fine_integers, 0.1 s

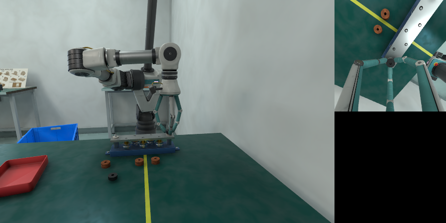R 661 -82 84, 0 0 -100, -98 20 0, 21, tips 0 -17 199, 16 10 199, -14 7 199. Base. Camera 1295 -349 329, -90 37 -24, 38 93 0
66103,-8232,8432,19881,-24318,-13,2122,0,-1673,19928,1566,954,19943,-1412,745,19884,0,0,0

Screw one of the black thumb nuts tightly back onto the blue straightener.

66028,-8240,8498,11008,-29414,-34,646,0,-465,19534,-34,-146,19343,-12,145,19384,2,-7,0
